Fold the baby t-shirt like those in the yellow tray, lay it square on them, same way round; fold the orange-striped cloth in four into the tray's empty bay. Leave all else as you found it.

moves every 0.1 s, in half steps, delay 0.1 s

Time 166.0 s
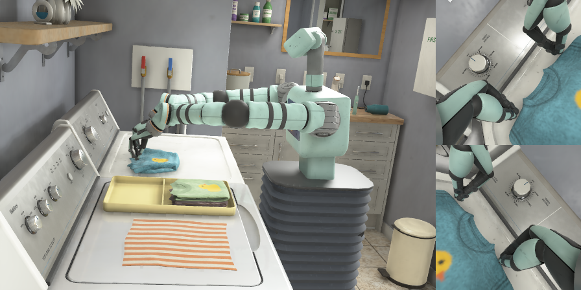C515 R433622689494600498404494472000t512535604i514542605m504536605e508583752 L437622654494600501599506490000t511462604i518462604m503460606e520568606

R512458500499500506500t501509496i501493497m500500498 L512460500500500507500
R513458501499500506500t500499500i498500500m500505500 L513458501501500506500
R513460501499500506500t500500501 L515458502501500506500
R515460502499500506500t501511496i498491496m500500499 L516460501500500507500t502497499i500499500
R516460501499500506500t500504499i499496498m500501500 L513460501500500507500
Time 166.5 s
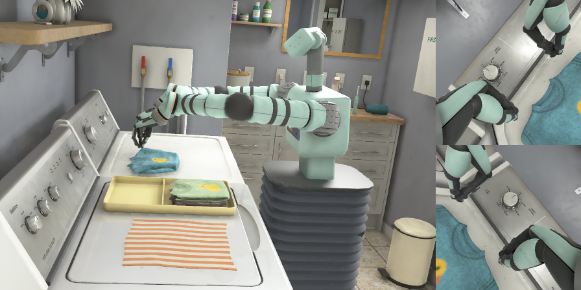C515 R436611690488599497405487472000t513536605i518543606m503540605e508578756 L439611654487599501599513490000t511465605i518460605m503458605e522562602

R515464502499500506500t501502499i500497499 L513464501501500506500e509472489
R513472501498500503500t501502499 L513472501501500506500e508476491
R511478502498500503500 L509478501i500498501m501501500e503492495
R507488500 L506488501i501498501e501498498
L504498500t501497499e500498500
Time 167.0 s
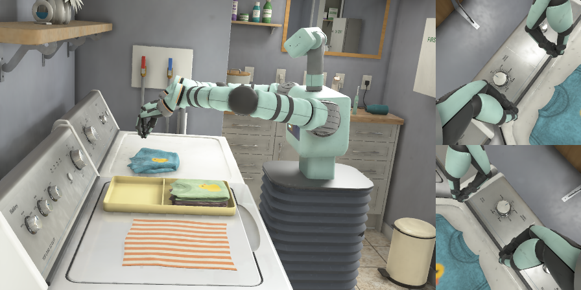C515 R439602690483598495406482472000t513536604i518543606m503541605e509575760 L442603654483598502598517491000t511465605i518459605m503458605e524556598

Lt501497499
Lt501498499
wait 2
Lt501497499
Ri500497499
Rt500502499
Li499501499
hold
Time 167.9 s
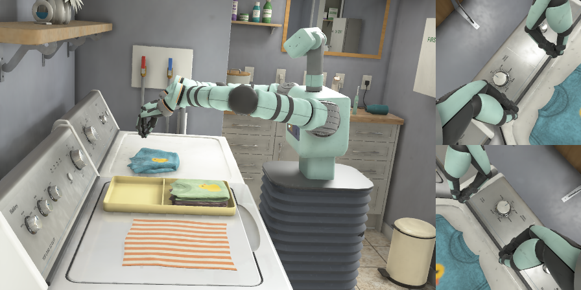C515 R439602690483598495406482472000t513536604i518543606m503541605e509575760 L442602654483599502598517490000t511464604i519458605m504458605e524555598

Lt501495499i500502499m500502499
R500504500t500501499i500499499m500501500 L500504500500502500500t501497499i500501500m500500499
R497510498501498498500t500494500i500505501m500507501 L496510502499504497500t500505500i501494501m500494500
R494520494503496495500t500487500i500513501m500513501 L495520504500504496500t500513500i500487500m500490500
R491530492501492494500t500486501i500514501m500514501 L491530504499506494500t500514500i500485501m500490500
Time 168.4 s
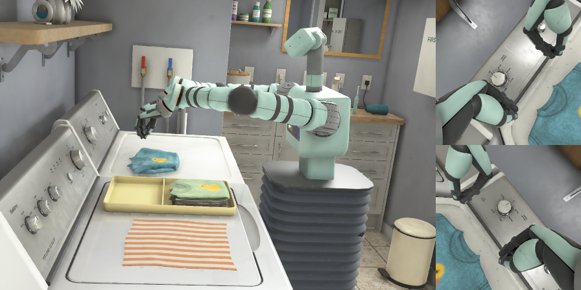C515 R438604689484599496406484471000t512533604i518546606m503545605e508575760 L441604655484599502598516489000t511466604i519455606m504455605e524556599

R488536493501492494500i500510499 L488538504497508493500i499490500m500490500
R488542493503492492500t500496500i500504499 L489542507498508492500t501505500
R490544494504490490500 L490542505499510490500
R493544493504490490500 L490544505499510490500t501500500
R492542495504492493500i499499500 L491544504499508494500
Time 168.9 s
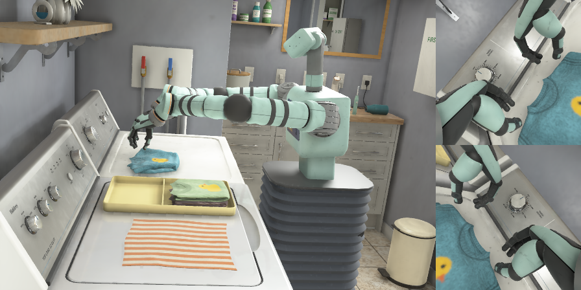C515 R435615687493600497407493463023t513522604i518557606m503557606e508579754 L438615656493600502598507480022t512478604i518443606m504443605e521563604

R493544496502494497500 L492544502498506496500
R497544498502496497500 L493544503499504497500
R496540500502496497500 L497540505499504497500
R498534499 L498534503499502497500
R500526500500498500500 L499524502499502497500
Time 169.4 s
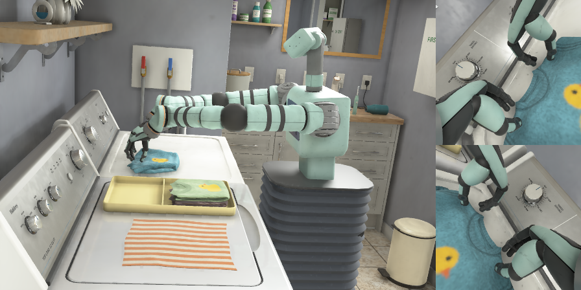C515 R432627686498600499409498458022t513522604i518556606m503557606e508584748 L436627657497600501597503475022t512478604i518443606m504443605e520571609

R500516500 L500516500
hold
hold
hold
R504504500 L503504499
R503510499 L503510499
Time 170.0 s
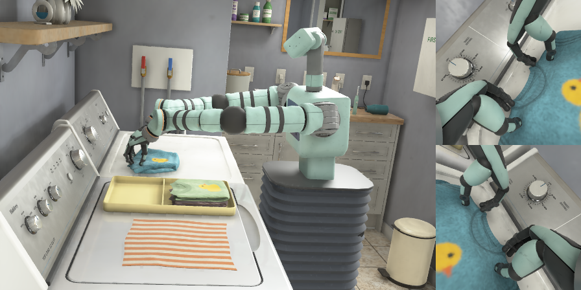C515 R432630686498600499410498457022t513522604i518556606m503557606e508586747 L435630657498600500597502475022t512478604i518443606m504443605e519574611

R502514501 L503514499
R502512501 L502512501
R503506499 L502508501
Rt500501501
Lt500500501
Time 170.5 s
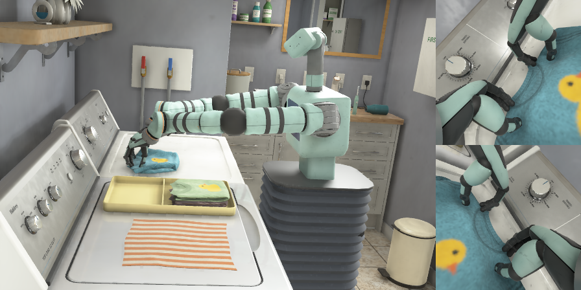C515 R432632686498600499410497457022t512522604i518556606m503557606e509587747 L435632657498600500597502475022t512478604i518443606m504443605e519575611

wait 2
R500506500 L502506501
Rt501499500 Lt501501500
hold
Rt501505500i500495500m500495500 Lt501496500i500505500m500503500
R504506500i500494500m500494500 L504506500i500506500m500505500
Rt500506500i500493500m500494500 Lt500495500i500507500
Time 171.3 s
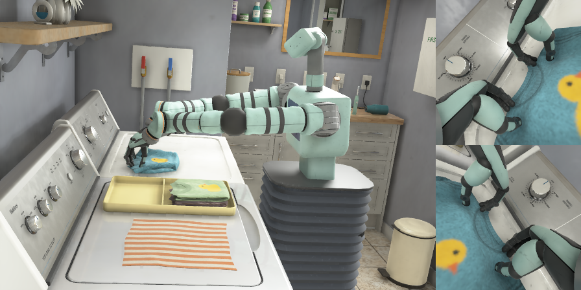C515 R433632686498600499410498457018t513524605i518554606m503554606e509587747 L435632657498600500597502475018t512476605i518445606m504445605e519576611

R504506500t500505500i500493500m500494500 L504506500t500495500i500507500m500505500
R504506500t500505500i500493500m500494500 L506506499t500495500i500507499m500505500
R503506502t501505500i500493499m500494499 L506506499t501495500i500508499m500505500
R505506503t501505500i500492498m500493499 L506506499t501495500i500507499m500505500
Rt501506499m500494499 L504506500t500494500i499506499m500505500
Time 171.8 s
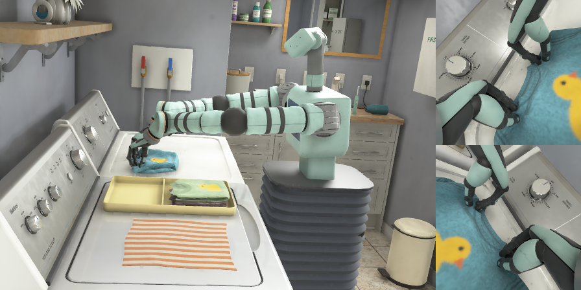C515 R434632687498600499410498457001t512531605i518543606m503545606e509588748 L437632657498600500597502475004t512470605i518455606m504452605e519575610

R504506500t500506500i500496499m500494500 L504506500t500494500i499506499m500505500
Rt500506500m500495500 Lt500493499i499506498m500506499
R502506501501500498500t501507499 Lt501498499m500507499
Rt501508498m501496498 Li500502499m500507499
Rt502514495i499492497m501495497 Lt501489497i499505498m500503498
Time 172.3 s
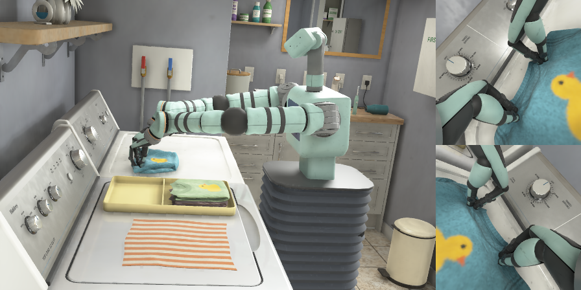C515 R434632687498600499410498457000t512534606i518541605m503540606e509588749 L437632657498600500597502475000t512469606i518459605m503457607e520575609

Rt502519492i498488495m501493496 Lt502482495i499508497m500504497
Rt503519492 Lt503477492i499511495m501505496
Li499509496m501507496
Lt503479492
hold
hold
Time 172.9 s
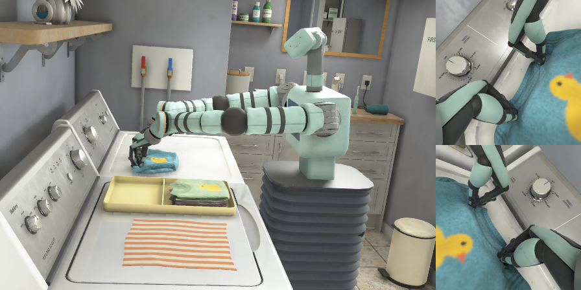C515 R434632687498600499410498457000t512539604i520539604m504538605e509588749 L437632657498600500597502475000t511466605i517462604m504455607e520575609

hold
R502498501 L503500499
R504490500499500502500 L504492500e502488497
R504486500 L504488500501500503500e500486496
R504484500 L504484500
R504484500499500502500 L504484500
R504484500 L504484500
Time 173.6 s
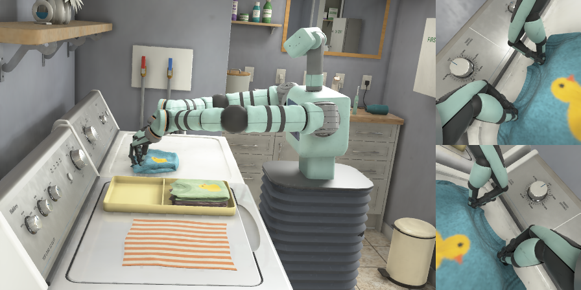C515 R434630687497600499410497457000t512539604i520539604m504538605e509587750 L437630657497600501597503475000t511466605i517462604m504455607e520572608

hold
hold
Rt500498500i497503501m499504500
hold
Rm500503500
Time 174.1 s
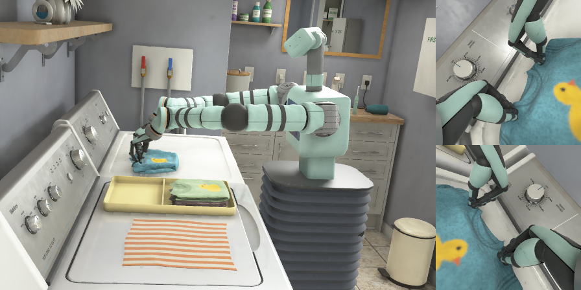C515 R435628687497600499410496457000t512538604i520540605m504538605e509586751 L438628657497600501597503475000t511466605i517462604m504455607e520571607

Rt501503499i499497499m500501500
Rt501506498i499495498m500499499
Rt501502499i500498499m500501500
L503500499501500503500
R502498501t501502499i500497499
L502500501500500500500
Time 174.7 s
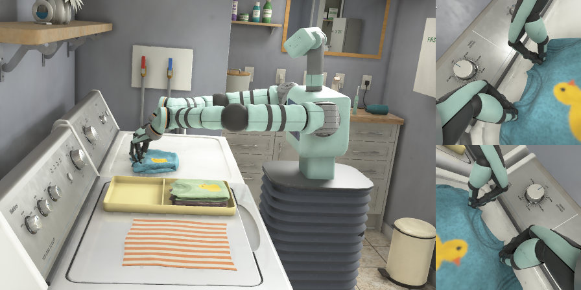C515 R435628687497600499410496457000t512538604i518543606m503541604e509586751 L438628657496600501597504475000t511466605i517462604m504455607e520571607

hold
R502498501t500497500i500502500m499505501 L503496499t503487495i500503498m500503497
R503496502500502500500t500483502i500515502m499512502 L507494497500498500500t502506499i501486502m500489499
R505492503500504500500t500473501i502526501m499527502 L508492495501496498500t502521500i501474502m500479499
R505490503501504498500t500476500i500520500m500520500 L509490494499496497500t502525500i501473501m500482500
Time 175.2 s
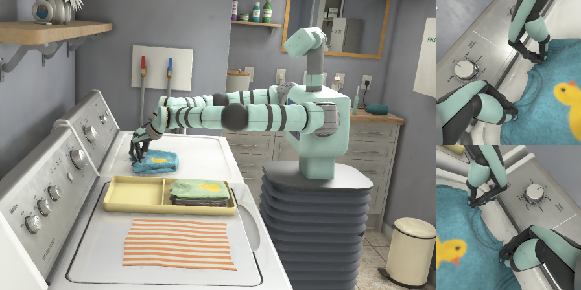C515 R435627687497600499409497458001t512533604i519547606m503546605e509585751 L438627657497600501597503475000t511466605i517459605m503453606e520571607

R505490503501504498500i499513498m501515499 L510490495498496499500i500481499m500486499
R504494505501506498500m501506499 L511494493500494500500t500509499m500493500
R504498505501506498500t501498500 L511498493499494497500
R505500503501506498500 L511500493499494497500m500499500
R505502503501506498500i499500500 L510502495499494497500
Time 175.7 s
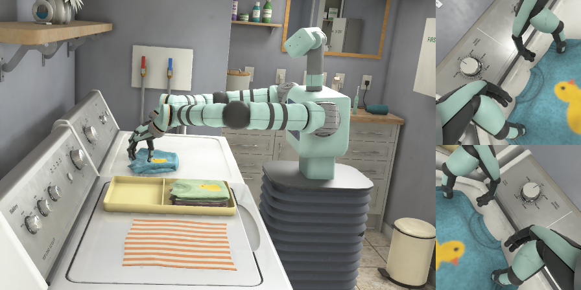C515 R435625688498600500407498462047t512510604i518569605m503569606e508584751 L440625655498600500598502480045t513490604i518432605m503431605e521568604

R505502503501506498500 L510504495499494497500
R505504503m500499500 L508504495
R503504502500502500500 L507504497500498500500
L506502499500498500500
hold
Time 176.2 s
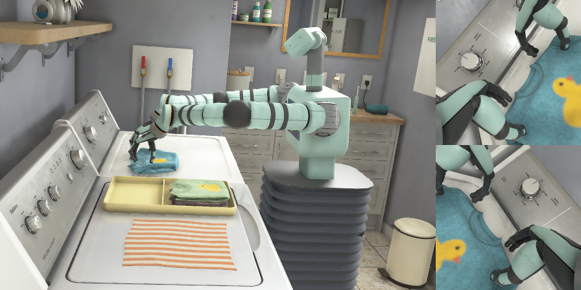C515 R436626689500600500406500466047t512510605i517569605m503569606e508584752 L442626654500600500599500484046t513490604i518432605m503432605e521568603

hold
L502500501
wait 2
R502504501 L502504501
R502510501501500498500 L500508500
R502514501 L500514500501500498500
R500518500501500498500e499500494 L499518502499500497500
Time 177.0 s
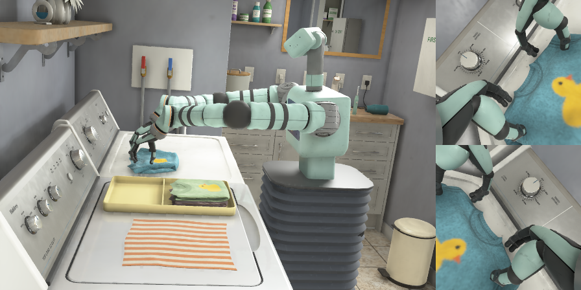C515 R436627689500600500406500467047t512510605i517569605m503568606e508585751 L442627654500600500599500485046t513490604i518432605m503432605e521568603

R500520500 L499520502
R500518500499500497500 L499518502499500497500
R502514501 L499514502
R502510501 L502510501
L503506499
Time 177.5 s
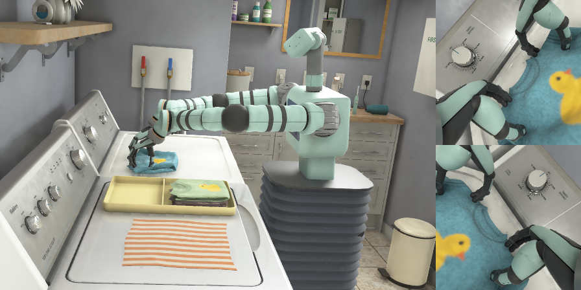C515 R436632689502600501406502467047t512509605i517569605m503568606e508586750 L441632654503600500599497485046t513490604i518432605m503432605e520572606

Rt500501500
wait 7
Lm500499500
Rt501501500
hold
Rt500503500i500497500m500498500 Lt500497500i500502500m500502500
R500504500t500505500 L500504500t500494500i500504500
Rt501511499i500493499m500496499 Lt501487499i500508500m500504500
R500504500t501518497i500490498m500494498 L497504501t501482497i500511499m500506499
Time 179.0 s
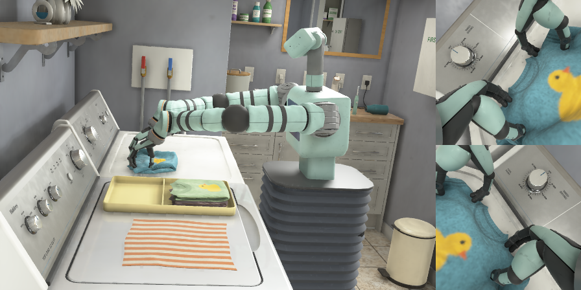C515 R436632689502600501406502467044t512511604i517567605m503567606e508586750 L441632654502600500599498485043t512488604i518433605m503432605e520572606

Rt501517497i500490498m500493498 L497506501t501484497i500510498m500506499
Rt501513497i500492499m500494499 Lt501488497i500509498m500507499
R500502500t501509499i500494500m500494500 L500504500t501492499i500507499m500506500
R500502500t501506499i500495499m500495500 L498502499t501494499i500506499m500505500
R498502499t500505499i500495499m500495500 L498502499t500494499i500506499m500504500
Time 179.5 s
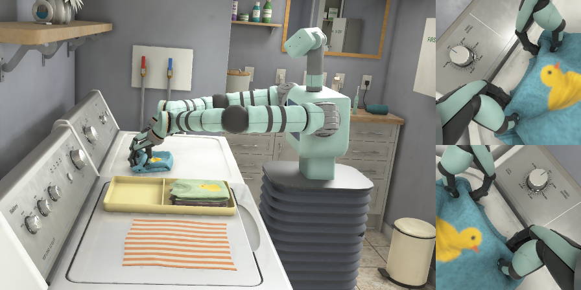C515 R435632689502600501406502467014t514530601i517555604m503558604e508586749 L440633654502600500599498485013t514470602i518446604m504442604e520572607

Rt500506499i500494499m500495500 Lt500494498i500506499m500504499
R500502500 L499502502t500493498i499506499m500504499
R500502500t500506498i500494499m500496499 L497502501501500503500i499506499
R498502499t500507498i500494499m500495499 Lt501493498i500506498m500503500
R498502499i500494498 L500504500t501492498i500507498m500503500
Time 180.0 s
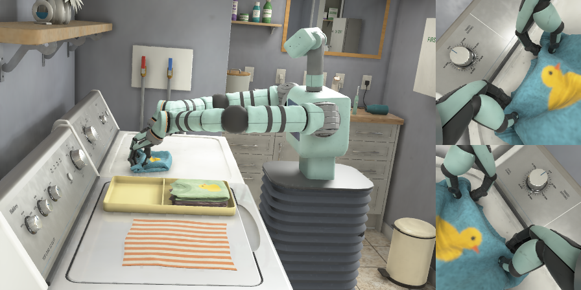C515 R435632689502600501406502466007t514533602i518551604m503553604e508586749 L439632654502600500599498485008t513468602i517449604m504446604e520573607

R498502499501500503500t500508498i500493498 L497504501m500504500
R498504499m500496499 Lt501491497i500507498
R498504499t500509497 Li500508498
R498502499i499492498m501496499 L497504501t501490497m500503499
R497504498m501496499 Lm500504499
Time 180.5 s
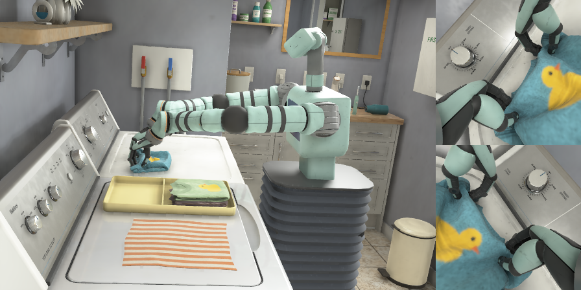C515 R434632689501600501406501466005t514533602i518550604m503551604e508586748 L439632654501600500599499485007t514468602i518449604m503448605e520573608

Rt500510497 L497504501i499508497
R497502501i500492497m500495498 Lt501489496i499509497
R497504501t500511496 L498504499m500504498
Ri500491497
L500504500
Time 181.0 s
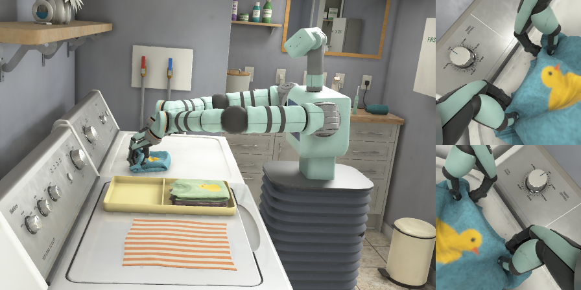C515 R433632688501600501406501466005t514533603i518550605m504550604e508586747 L438632654501600500599499485006t514468603i518450605m503449605e520573609

L500504500499500502500
hold
hold
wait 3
R503500499499500502500 L503500499
R504494500 L503494499501500503500
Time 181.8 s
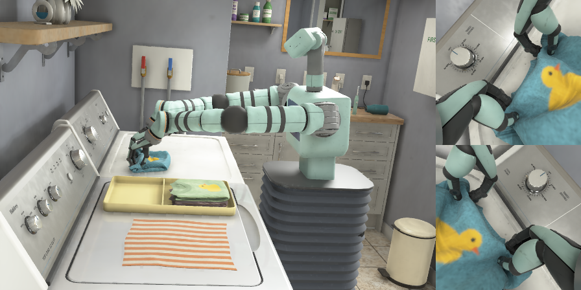C515 R433632688501600501406501466005t514533603i518550605m504550604e508586747 L438632655501600500599499485006t514468603i518450605m503449604e520573609

R506486501498500503500 L504486500
R507480500 L507480500501500503500
R509478501498500503500 L507476500501500506500
R509478501500500504500 L507476500e503480492
R506484501 L506482501501500503500
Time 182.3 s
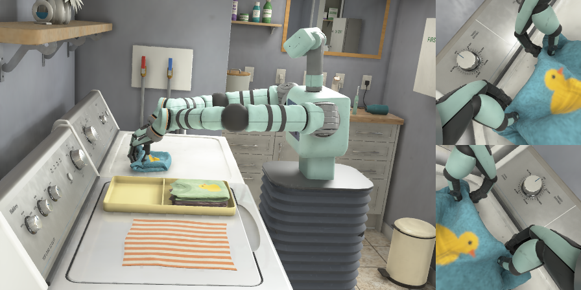C515 R434628688498600499406498466004t514533603i518550605m504549604e508585750 L438628654498600500599502485006t514468603i518450605m503449604e520571606

R504488500499500502500 L504490500
R504494500 L503494499
hold
L502500501
hold
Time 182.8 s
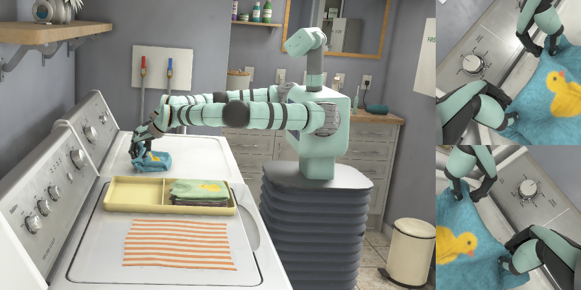C515 R435625688497600499406497467004t514533603i518550605m504549604e508584752 L439625655497600500599503485006t514468603i518450605m503449604e521568605

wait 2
L503498499
R503494499 L503494499501500503500
R504486500499500502500 L503486499
R508478503500500504500 L506478499501500503500
R510472504500500504500 L509472501500500504500
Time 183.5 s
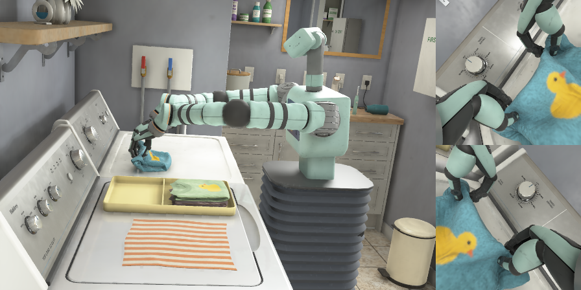C515 R435623688496600498406496467004t514533603i518550605m504549604e508583752 L439623654495600501599505485006t514468603i518450605m503449604e521567604

R511468502498500503500 L510468499500500504500
R511466502497500505500t500511496 L510468499502500504500
R512466503 L512468500502500504500
R512468503500500504500 L513466498500500504500
R515468502499500506500 L514468500500500504500
